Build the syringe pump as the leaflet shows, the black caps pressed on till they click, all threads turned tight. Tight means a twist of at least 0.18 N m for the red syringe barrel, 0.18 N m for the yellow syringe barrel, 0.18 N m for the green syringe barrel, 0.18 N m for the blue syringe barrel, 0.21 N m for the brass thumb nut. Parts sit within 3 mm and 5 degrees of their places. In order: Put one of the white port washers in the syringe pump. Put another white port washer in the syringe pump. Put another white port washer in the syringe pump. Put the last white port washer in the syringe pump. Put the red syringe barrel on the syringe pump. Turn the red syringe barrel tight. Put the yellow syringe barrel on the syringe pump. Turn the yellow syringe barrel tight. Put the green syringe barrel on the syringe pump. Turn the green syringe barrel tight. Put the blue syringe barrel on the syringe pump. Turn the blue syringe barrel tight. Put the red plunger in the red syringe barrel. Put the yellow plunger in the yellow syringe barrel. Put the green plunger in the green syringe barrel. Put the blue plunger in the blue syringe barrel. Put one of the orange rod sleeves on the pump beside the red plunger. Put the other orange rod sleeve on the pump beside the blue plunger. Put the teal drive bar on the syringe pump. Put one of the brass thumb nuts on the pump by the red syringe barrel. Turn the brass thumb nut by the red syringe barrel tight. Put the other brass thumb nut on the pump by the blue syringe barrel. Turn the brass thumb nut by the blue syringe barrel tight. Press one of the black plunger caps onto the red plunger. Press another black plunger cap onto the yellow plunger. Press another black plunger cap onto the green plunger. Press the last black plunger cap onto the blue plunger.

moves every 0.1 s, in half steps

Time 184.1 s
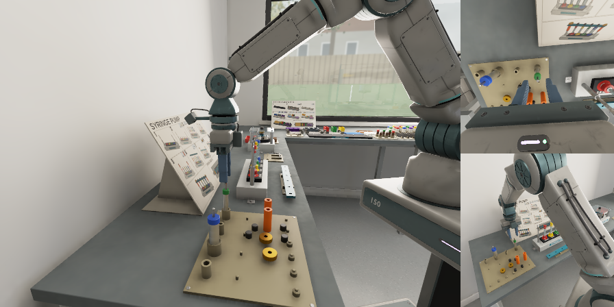C515 R496553387500600500517500599035e572452372

R499512502
R500526504
R501540503
R500546500
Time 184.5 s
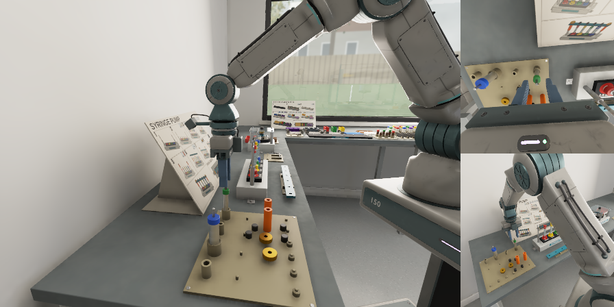C515 R496558387500600500517500599035e570454372

R501540498
R500526500
R502512501
R500504500
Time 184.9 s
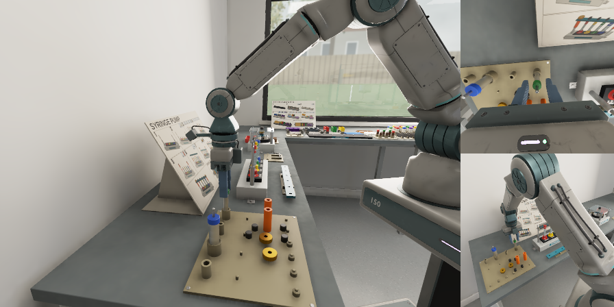C515 R496564387500600500517500599035e568456372

hold
R500500500500500500465
hold
hold
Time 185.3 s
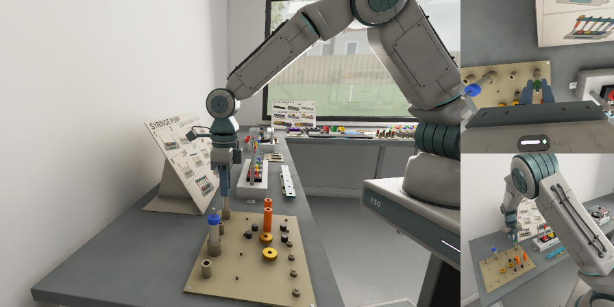C515 R496564387500600500517500599016e568456372

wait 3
R500486500
R500468500
R499438502
R500414504
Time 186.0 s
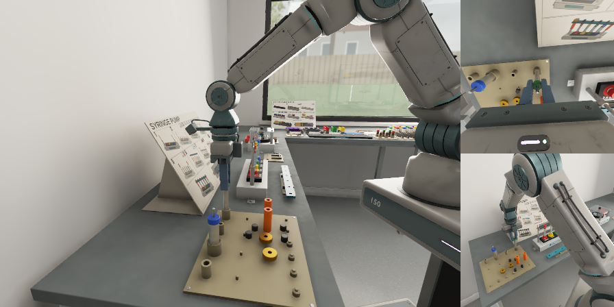C515 R496558387500600500517500599016e570453373

R505398516
R512396532
R521402550
R525410563e537472520
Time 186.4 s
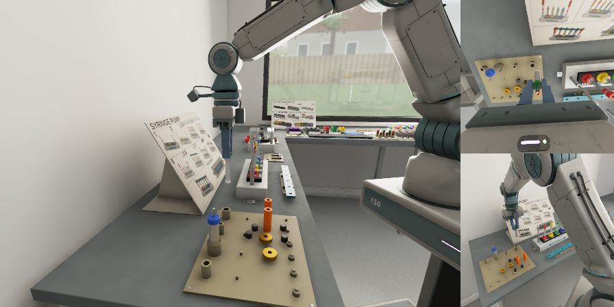C515 R498537393500600500517500599016e579446376

R529416573
R530420575
R530422580
R530428582
